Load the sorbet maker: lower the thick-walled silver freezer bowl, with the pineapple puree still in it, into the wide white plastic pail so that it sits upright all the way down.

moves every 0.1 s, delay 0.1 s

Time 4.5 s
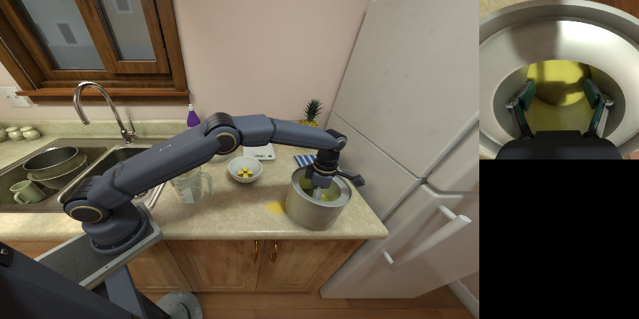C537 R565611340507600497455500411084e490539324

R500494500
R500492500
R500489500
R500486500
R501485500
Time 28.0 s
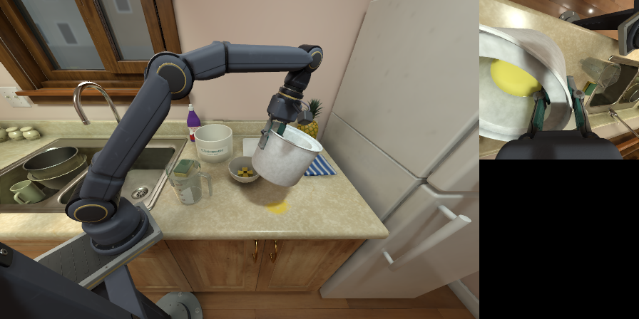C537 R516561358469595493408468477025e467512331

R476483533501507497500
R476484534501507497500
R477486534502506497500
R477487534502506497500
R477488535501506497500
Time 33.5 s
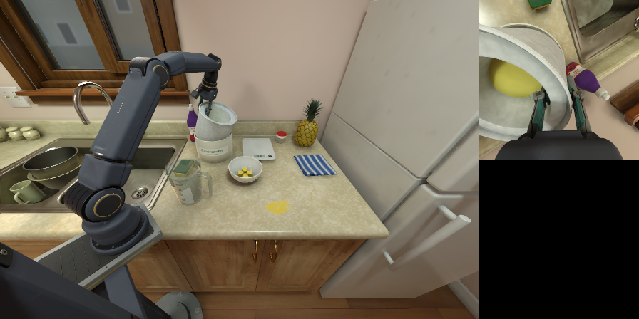C537 R455572439468594514414465536025e443518362

Re497500501
Re497500501
Re497500501
hold
hold
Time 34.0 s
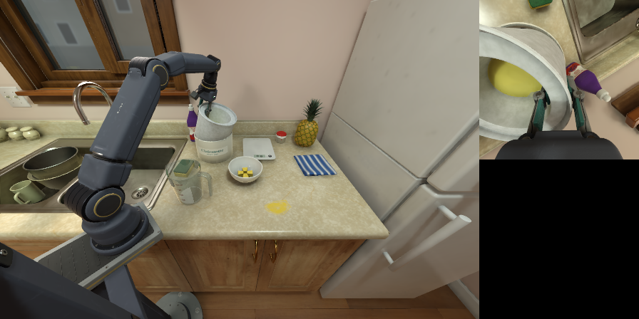C537 R455573438469594513413466536025e443518362

R502495499500500500500
R503494498501500501500
R502497499501500502500
R501499499501500502500
R500500499
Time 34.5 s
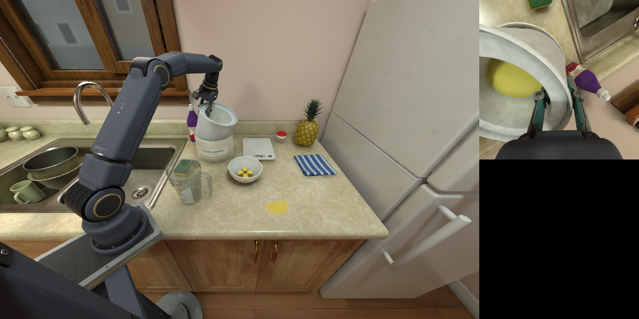C537 R456572438466593514414463536025e444518362

hold
hold
R502499499
hold
R502501499
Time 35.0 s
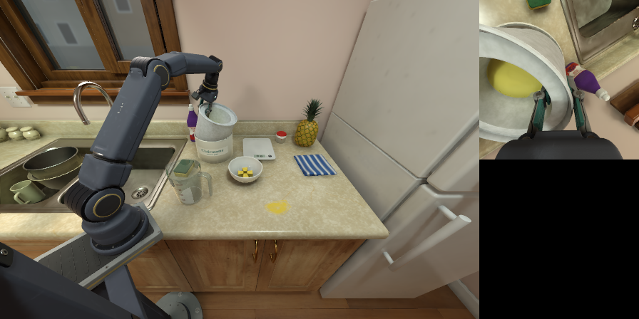C537 R456572438466593515414463536025e444518362

R502503499
R502503499
R503503499499501500500
hold
hold
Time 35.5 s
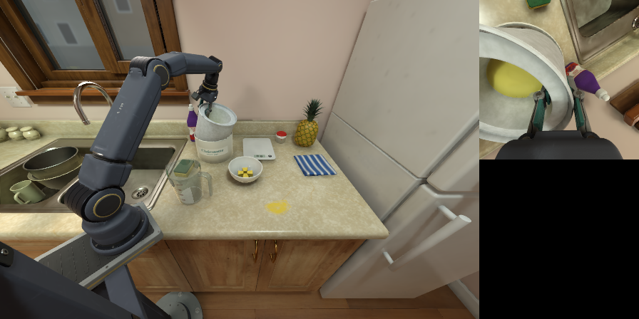C537 R455573438466593515414463536025e444517362

R502508499501500503510
R502508499501500503506
hold
hold
hold
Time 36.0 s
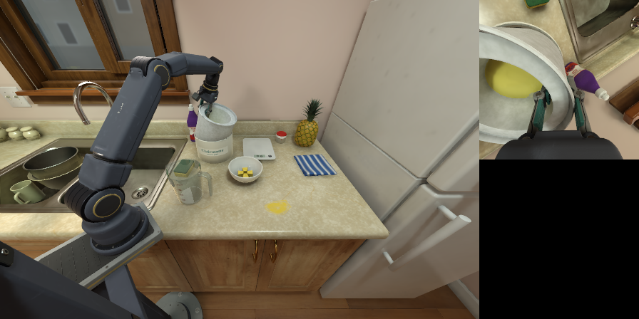C537 R456574438465592516415461535029e444517362

hold
R500502499
R500498499498500498500
R500493499498500496500
R501490499499500497500
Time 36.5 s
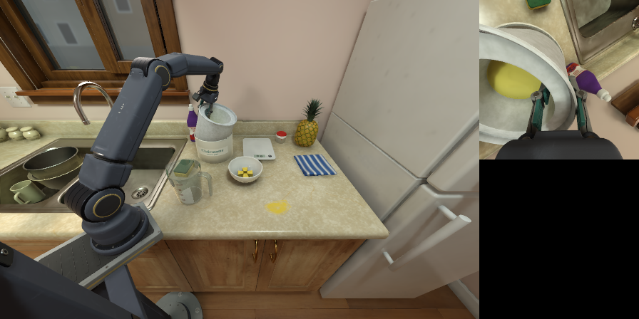C537 R456573438467593514414464536031e444517362

R503489498
R504489498
R504489499
R503492499
R502494499
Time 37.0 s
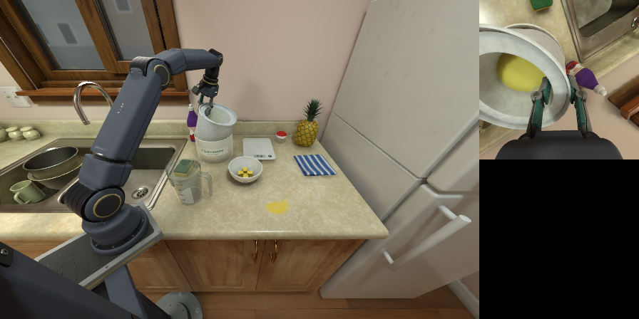C537 R458567437468594514414465536031e444517362

hold
hold
hold
hold
hold
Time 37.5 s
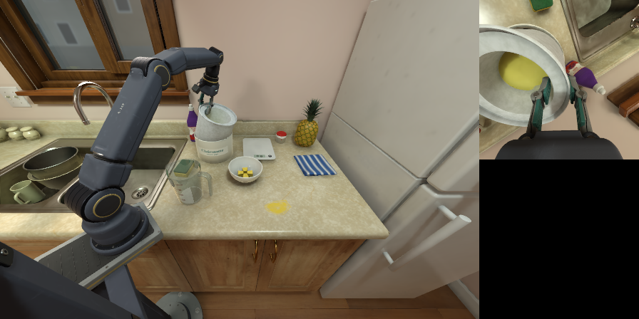C537 R458566437468594514414465536031e444518362

R500500502
hold
hold
hold
R501497500499500499500
